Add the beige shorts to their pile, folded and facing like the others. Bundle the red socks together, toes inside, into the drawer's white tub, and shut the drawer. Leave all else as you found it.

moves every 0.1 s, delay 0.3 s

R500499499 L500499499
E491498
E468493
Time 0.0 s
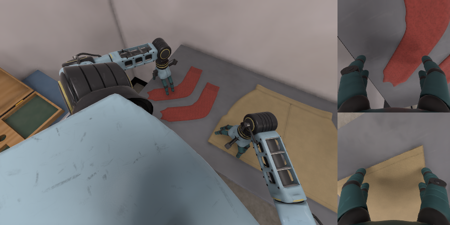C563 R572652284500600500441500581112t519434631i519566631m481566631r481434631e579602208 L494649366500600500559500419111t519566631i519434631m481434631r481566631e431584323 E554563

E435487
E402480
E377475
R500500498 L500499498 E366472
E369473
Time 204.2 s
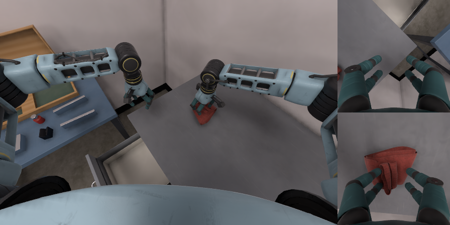C559 R542635335505600504421506438050t519467631i519533631m481533631r481467631e597559287 L471620330500600500403500523050t519533631i519467631m481467631r481534631e405555292 E503558

R507486502499506501500
R509488505499507501500
R511490506499507501500
R512492507499506501500
R513493507499505501500
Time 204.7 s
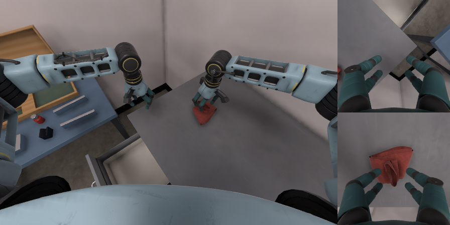C559 R544628335502600501417502444050t519467631i519533631m481533631r481467631e599557286 L471620330500600500403500523050t519533631i519467631m481467631r481534631e405555292 E503558

R512494507500504501500
R508496505500503501500
R504498502
hold
hold
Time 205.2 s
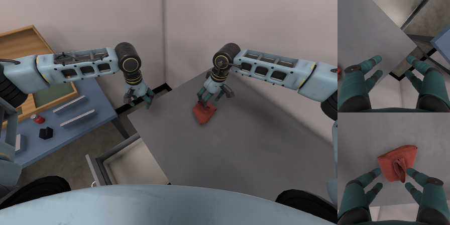C559 R549625339500600500413500451050t519467631i519533631m481533631r481467631e601556284 L471620330500600500403500523050t519533631i519467631m481467631r481534631e405555292 E503558

R499501499t500494500i500506500m500506500r500494500
R499502499500499500500t500482500i500518500m500518500r500482500
R498503498500498500500t500471500i500529500m500529500r500471500
R498504498t500476500i500526500m500526500r500473499
R498504498500498500500t500485499i500518499m500518499
R498503498500498500500t500494499r500492499
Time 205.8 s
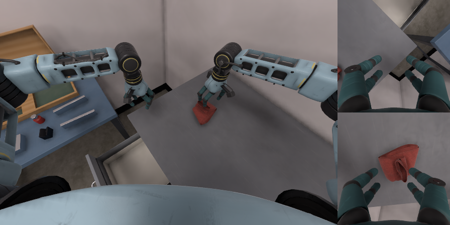C559 R549625339500600500413500452072t519455632i519543632m481543631r481457632e601556284 L471620330500600500403500523050t519533631i519467631m481467631r481534631e405555292 E503558

R498503499500498500500
R498503499501498500500
R498503499501498500500
R498503498500497500500
R497503498
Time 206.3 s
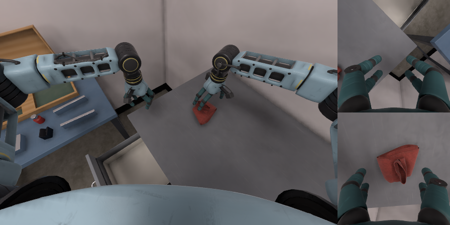C559 R548627339500600499414499449112t519435631i519566631m481566631r481434631e601557285 L471620330500600500403500523050t519533631i519467631m481467631r481534631e405555292 E503558

R497503498500498500500
R498503498500498500500
R498503498500498500500
R498503499500498500500
R498503499500498500500
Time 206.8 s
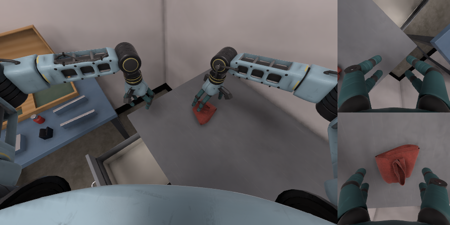C559 R547629339500600500416500446112t519434631i519566631m481566631r481434631e600557285 L471620330500600500403500523050t519533631i519467631m481467631r481534631e405555292 E503558

R498504499500498500500
R498504498501498500500
R498503498501498500500
R498503498500498500500
R498503498500498500500
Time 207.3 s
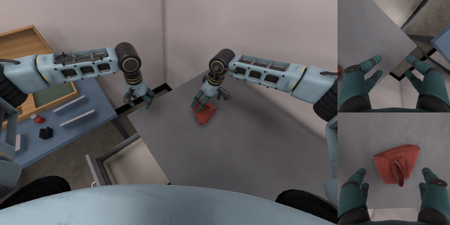C559 R547630339500600499418500443112t519434631i519566631m481566631r481434631e599558285 L471620330500600500403500523050t519533631i519467631m481467631r481534631e405555292 E503558

R498504499500498500500
R499506499
R499508499
R500511499
R500514499
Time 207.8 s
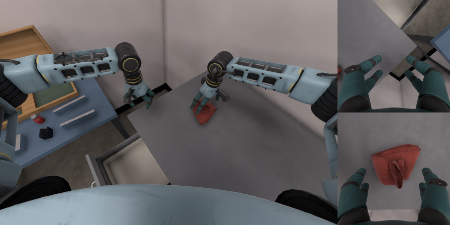C559 R546633339500600500420500441112t519434631i519566631m481566631r481434631e598559286 L471620330500600500403500523050t519533631i519467631m481467631r481534631e405555292 E503558

R500515498
R500516498
R500515499
R500515499
R500514499
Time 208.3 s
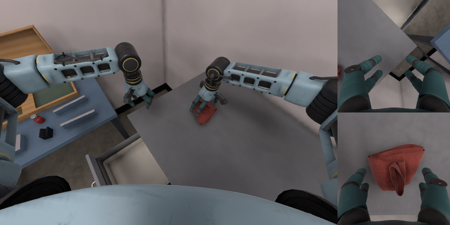C559 R546638338500600500420500440112t519434631i519566631m481566631r481434631e598561286 L471620330500600500403500523050t519533631i519467631m481467631r481534631e405555292 E503558

R500512499
hold
hold
R500500499
hold
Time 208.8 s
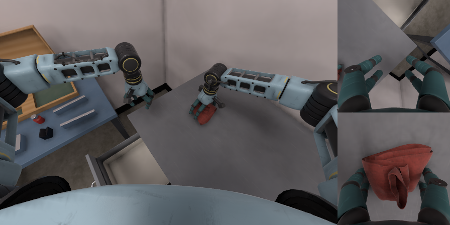C559 R546645338500600500420500440112t519434631i519566631m481566631r481434631e596565286 L471620330500600500403500523050t519533631i519467631m481467631r481534631e405555292 E503558

hold
Rt500513500i500487500m500487500r500512500
hold
Rt500512500i500488500m500488500r500511500
Rt500511500i500489500m500489500r500511500
Rt500512500i500488500m500488500r500511500
Rt500512500i500488500m500488500r500511500
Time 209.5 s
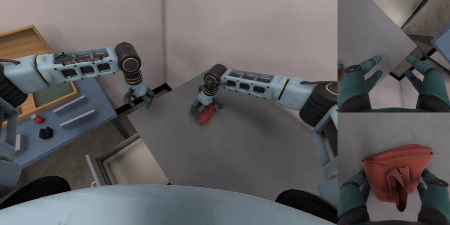C559 R546645338500600500420500440097t519444631i519558631m481557631r481442632e596565286 L471620330500600500403500523050t519533631i519467631m481467631r481534631e405555292 E503558

Rt500512500i500489500m500489500r500511500
Rt500505500i500488500m500489500r500511500
Rt500505500i500495500m500495500r500510500
Rt500504500i500495500m500495500r500504500
Ri500496500m500496500r500504500
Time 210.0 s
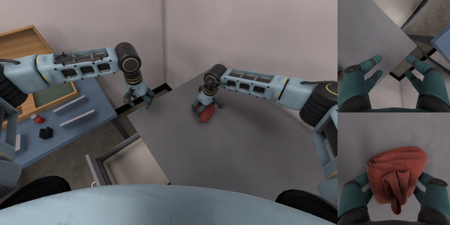C559 R546645338500600500420500440065t519461631i519542631m481542631r481457631e596565286 L471620330500600500403500523050t519533631i519467631m481467631r481534631e405555292 E503558

Rt500511498i500482497m500482497r500517497
Rt500522494i500466490m500467490r500534490
Rt500524493i500465487m500465487r500535487
Rt500514497i500481494m500481494r500519494
Rt500506500i500493499m500493499r500508499
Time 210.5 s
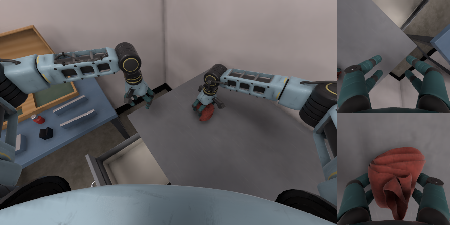C559 R546645339500600500420500440048t519469631i519532631m481531631r481467631e596565286 L471620330500600500403500523050t519533631i519467631m481467631r481534631e405555292 E503558

Rt500503501i500497501m500497501r500504501
Rt500502501i500498501m500499501r500502501
Rt500501501i500499501m500499501r500501501
Ri500499500m500500501r500501500
Rt500501500i500499500r500501500
Rt500501500i500499500m500500501r500501500
Ri500499500r500499500
Rt500500501i500499500m500501500
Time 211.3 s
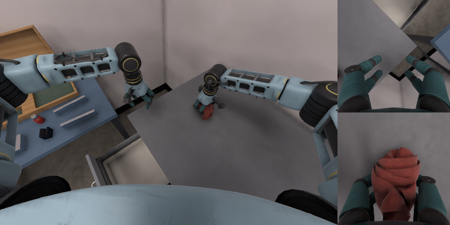C559 R546645338500600500420500440020t519482630i519518630m481517630r481483630e596565286 L471620330500600500403500523050t519533631i519467631m481467631r481534631e405555292 E503558

hold
Ri500499500
Rm500499500r500501500
Ri500499500
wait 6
Ri500499500
hold
hold
hold
hold
hold
R500494498
R499487498
R498480497
R498477495
R497476493
R497476491
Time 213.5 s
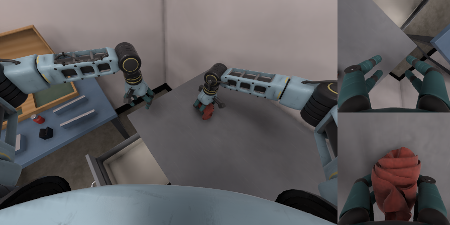C559 R545643338500600500420500440023t519481631i519520631m481519631r481481631e597564286 L471620330500600500403500523050t519533631i519467631m481467631r481534631e405555292 E503558

R496477488e504488499
R496478485
R496479482
R496480479
R496483477
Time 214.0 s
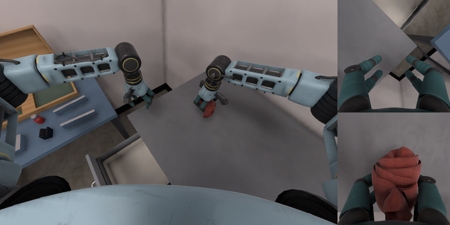C559 R544633335500600500420500440023t519481631i519520631m481519631r481481631e599560285 L471620330500600500403500523050t519533631i519467631m481467631r481534631e405555292 E503558

R496485477
R496487477
R496490479
R497493486
hold
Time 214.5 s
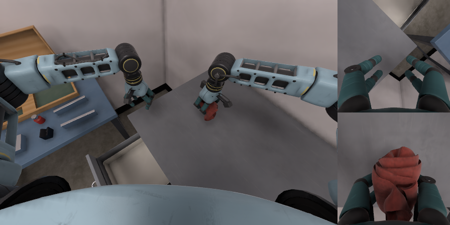C559 R542625327500600501420500441023t519481631i519520631m481519631r481481631e604556282 L471620330500600500403500523050t519533631i519467631m481467631r481534631e405555292 E503558

hold
R500500499
hold
hold
hold
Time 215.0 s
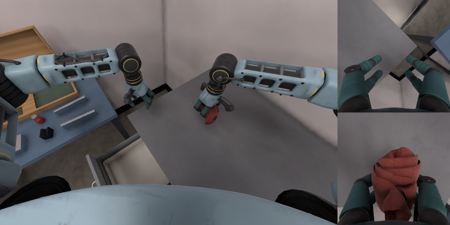C559 R541623321500600500420500441023t519481631i519520631m481519631r481481631e605555281 L471620330500600500403500523050t519533631i519467631m481467631r481534631e405555292 E503558

B500500501
B499500503
B498501505
B497501507
B497502510
B496502513
B495502514
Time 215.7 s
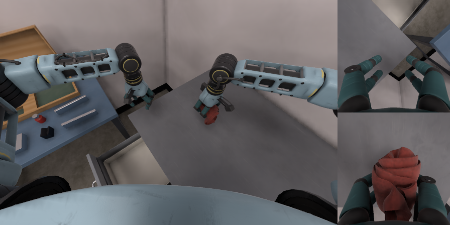C559 R541623321500600500420500440023t519481631i519520631m481519631r481481631e605555281 L471620330500600500403500523050t519533631i519467631m481467631r481534631e405555291 E503558

B495502515
B494502516
B494502517
B494502517
B495502516
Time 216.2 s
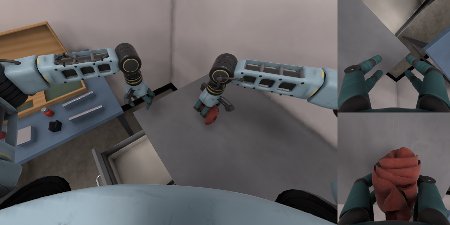C559 R541623321500600500420500440023t519481631i519520631m481519631r481481631e605555281 L471620330500600500403500523050t519533631i519467631m481467631r481534631e405555292 E503558

B495502515
B495502514
B495502513
B496502510
B497501508
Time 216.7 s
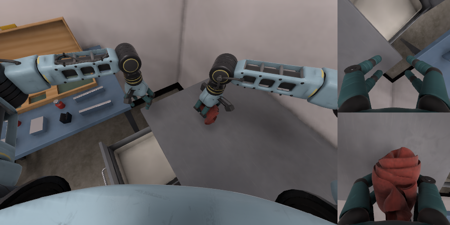C559 R541623321500600500420500440023t519481631i519520631m481519631r481481631e605555281 L471620330500600500403500523050t519533631i519467631m481467631r481534631e405555292 E503558

B498500506
hold
B500500501
B500501502
B498501505
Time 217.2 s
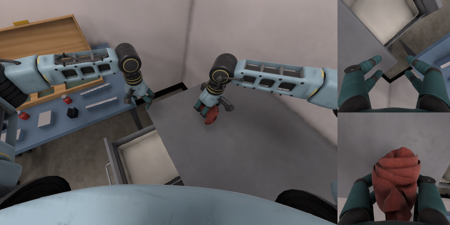C559 R541623322500600500420500441023t519481631i519520631m481519631r481481631e605555281 L471620330500600500403500523050t519533631i519467631m481467631r481534631e406555292 E503558

B497501508
B496502511
B496502513
B495502514
B495502515
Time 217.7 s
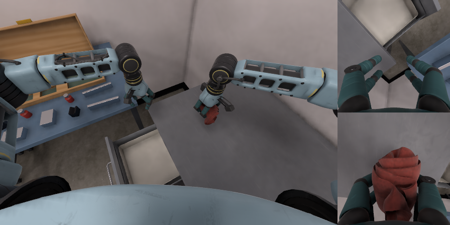C559 R541623321500600500420500440023t519481631i519520631m481519631r481481631e605555281 L471620330500600500403500523050t519533631i519467631m481467631r481534631e405555291 E503558

B494502516
B494502517
B494502517
B495502516
B495502515
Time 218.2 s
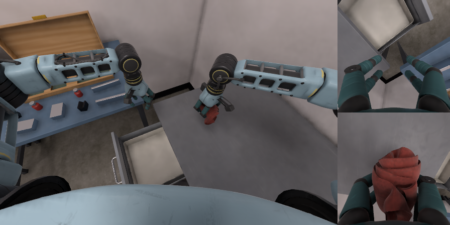C559 R541623321500600500420500441023t519481631i519520631m481519631r481481631e605555281 L471620330500600500403500523050t519533631i519467631m481467631r481534631e405555291 E503558

B495502514
B496502512
B497501510
B497501508
B498501505
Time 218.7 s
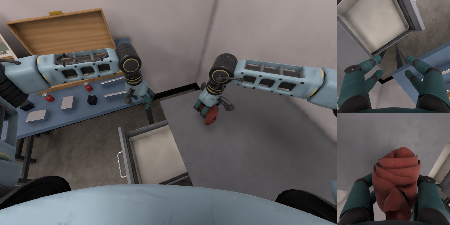C559 R541623321500600500420500441023t519481631i519520631m481519631r481481631e605555281 L471620330500600500403500523050t519533631i519467631m481467631r481534631e405555292 E503558

hold
B499500502
B499500504
B498501507
B496502511
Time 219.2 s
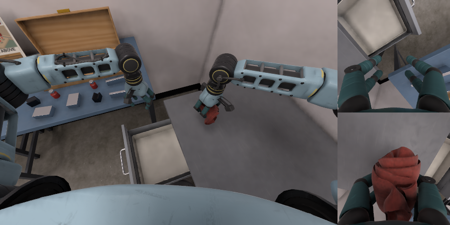C559 R541623322500600500420500441023t519481631i519520631m481519631r481481631e605555281 L471620330500600500403500523050t519533631i519467631m481467631r481534631e406555292 E503558

B495502513
B495502515
B495502516
B494502516
B494502515
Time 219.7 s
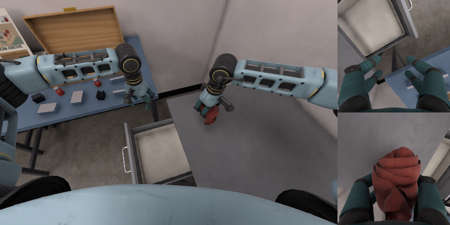C559 R541623321500600500420500440023t519481631i519520631m481519631r481481631e605555281 L471620330500600500403500523050t519533631i519467631m481467631r481534631e405555291 E503558

B495502514
B496502512
B497501509
B498501505
hold
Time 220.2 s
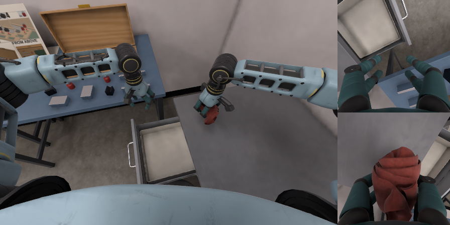C559 R541623321500600500420500440023t519481631i519520631m481519631r481481631e605555281 L471620330500600500403500523050t519533631i519467631m481467631r481534631e405555292 E503558

hold
hold
hold
hold
hold
hold
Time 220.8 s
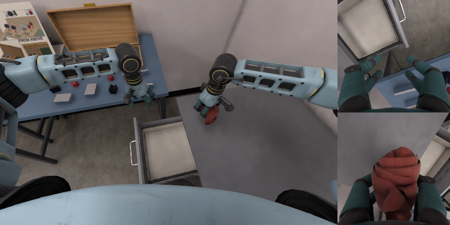C559 R541623321500600500420500440023t519481631i519520631m481519631r481481631e605555281 L471620330500600500403500523050t519533631i519467631m481467631r481534631e405555292 E503558

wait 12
R498499498 L499500499t500499500i500501500m500501500r500499500
R490499494 L493501498499499497500t500495500i500505500m500505500r500495500
R481500489 L487503497498497494500
R474500485 L482504495497495492500t500495500i500505500m500505500r500495500
R470500483500501500500 L480505494497495491500t500495500i500505500m500505500r500495500
R469500482 L479506494497495491500t500495500i500505500m500505500r500495500
R469501482 L479507494497495490500t500495500i500505500m500505500r500495500
R469501482 L479508493496494490500t500495500i500505500m500505500r500495500
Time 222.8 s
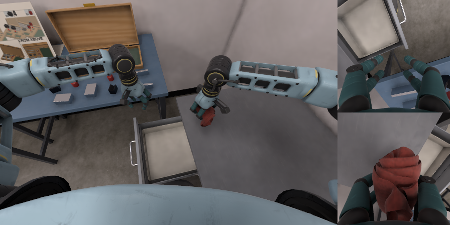C559 R536623319500600500420500440023t519481631i519520631m481519631r481481631e603555283 L468621329506600498402506520041t519529631i519471631m481471631r481529631e401556288 E503558

R469502483 L478509492496494489500t500495500i500505500m500505500r500495500
R470502483500501500500 L479509492496494489500t500495500i500505500m500505500r500495500
R471502483 L480510491496494488500t500495500i500505500m500505500r500495500
R474503484 L481511489496493488500t500495500i500505500m500505500r500495500
R476504486500501501500 L482511488496493488500t500495500i500505500m500505500r500495500
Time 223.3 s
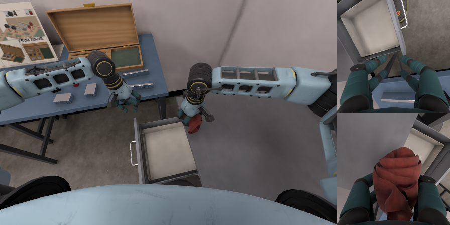C559 R522623311500600500419500441023t519481631i519520631m481519631r481481631e594557289 L459625327521598494403522511026t519521631i519478631m481478631r481522631e391559279 E503558

R478505487 L484512487495493487500t500495500i500505500m500505500r500495500
R480506488500501501500 L485513486495493487500t500495500i500505500m500505500r500495500
R482510489 L486515484495494487500t500495500i500505500m500505500r500495500
R484515490500501500500 L486515481494494487500t500495500i500505500m500505500r500495500
R485520491e482507504 L487516479494494486500t500495500i500505500m500505500r500495500
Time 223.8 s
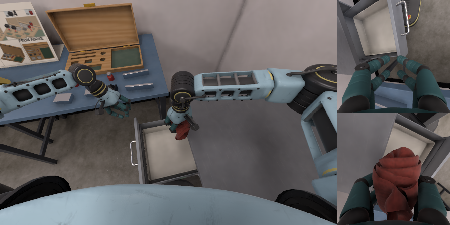C559 R510625305500600500418500443023t519481631i519520631m481519631r481481631e585559293 L451630322540591491408540499011t519513631i519485631m481485631r481515631e384561268 E503558

R485523491500501500500e483510503 L487517479494493486500t500496500i500505500m500505500r500495500
R487526492500501501500e485514501 L489518479494493486500i500505500m500505500r500495500
R489529493e486516500 L490519480494494487500t500497499i500505498m500504499r500496499
R492530494500501501500 L492519483495494487500t500494497i500509496m500508496r500492496
R494530495501501500500 L494519485495494487500t500495498i500506497m500505497r500495497
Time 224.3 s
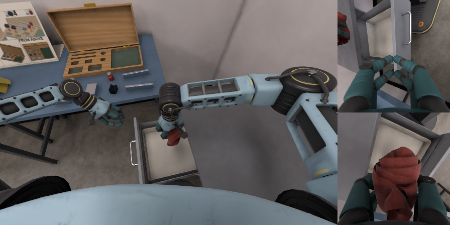C559 R503632301501600500417500444023t519481631i519520631m481519631r481481631e577562295 L445637314559580489420558486000t519506631i519492631m481492631r481508631e380562259 E503558

R497530497 L496518488497495489500m500505498r500495498
R499531498 L498518489498496491500
R500531499 L501518491500498493500
R500532498 L503517492501499494500m500504498r500496498
R500532499 L504517492501499494500t500497498
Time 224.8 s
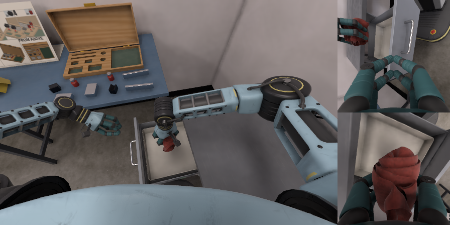C559 R499646299501600500416500445023t519481631i519520631m481519631r481481631e572569295 L442645307575565489435571474000t519505631i519493631m481494631r481506631e379564255 E503558

R500533499 L505517492501499495500
R501533499 L506516493501499495500i500505497
R500533499 L506515494501499495500t500497499i500505498
R501532499 L508514495501499495500
R501531499 L508514495501499496500
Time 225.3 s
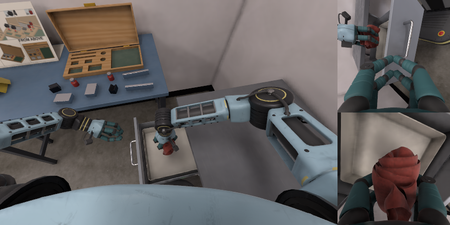C559 R498661299501600500416500445023t519481631i519520631m481519631r481481631e569577292 L443653304582557491443578473000t519505631i519493631m481494631r481507631e381569256 E503558

R501530498 L508514496501499497500
R501528499 L508512497501499497500i500504498
R501519499 L506508498501500498500
hold
Lt500498499
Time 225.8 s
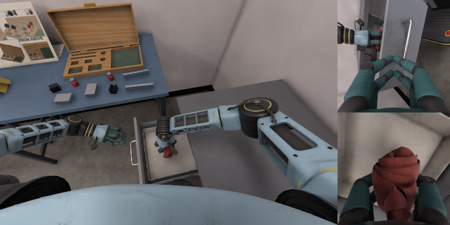C559 R498675299501600500416500445023t519481631i519520631m481519631r481481631e565584289 L446659302586551493449582473000t519505631i519493631m481494631r481507631e383574257 E503558

hold
Lr500497498
Lm500503498
hold
hold
R501499500
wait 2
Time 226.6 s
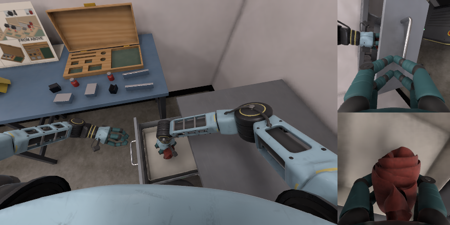C559 R498680299500600500416500445023t519481631i519520631m481519631r481481631e564587288 L447662302587549493451583474000t519506631i519493631m481494630r481507630e384576258 E503558

R501503499
R501506499
R501508499
R501509499
R501510499
R501510499
R500510499 Li500503498
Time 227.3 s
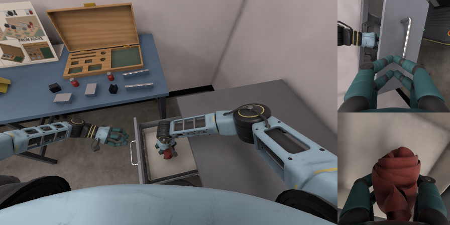C559 R498682299500600500416500445023t519481631i519520631m481519631r481481631e563588287 L447662302587549493451583474000t519506631i519493631m481494630r481507630e384576258 E503558

R500508499
hold
R501502500
hold
R501500499
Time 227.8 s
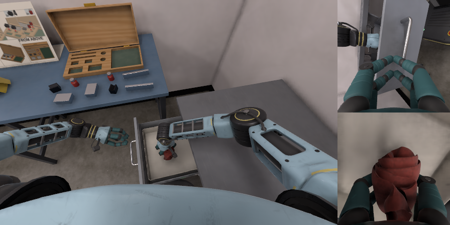C559 R498687299500600500416500445023t519481631i519520631m481519631r481481631e561590286 L447662302587549493451583474000t519505631i519492631m481494630r481507630e384576258 E503558

Re498497502
hold
hold
hold
R501502499
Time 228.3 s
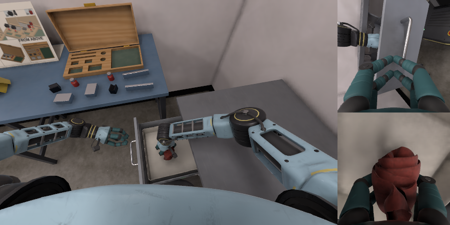C559 R498687299500600500416500445023t519481631i519520631m481519631r481481631e561590286 L447662302587549493451583474000t519505631i519492630m481494630r481507630e384576258 E503558

R501504499
hold
hold
hold
Ri500499500r500500501
Rt500490502i500509503m500510503r500490503
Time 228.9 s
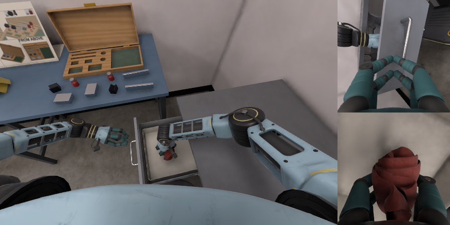C559 R499688299500600500416500445023t519481631i519520631m481519631r481481631e560590286 L447662302587549493451583474000t519505631i519492630m481494630r481507630e384576258 E503558

Rt500470503i500529503m500530503r500470503
Rt500461500i500541500m500542500r500459500
Rt500467497i500535497m500536497r500465497
hold
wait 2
Rt500499500
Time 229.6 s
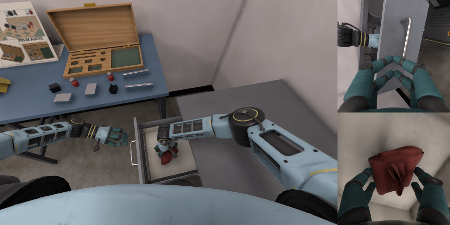C559 R499688299500600500416500445095t519444633i519555634m481555633r481445633e560590286 L447662302587549493451583474000t519505631i519492630m481494630r481507630e384576258 E503558

hold
hold
hold
hold
hold
hold
hold
hold
hold
hold
hold
hold
hold
hold
Lr500497499
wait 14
Lr500496499
hold
R500499500
R500493500
R501486499
R501479499
R501476499
R501474499
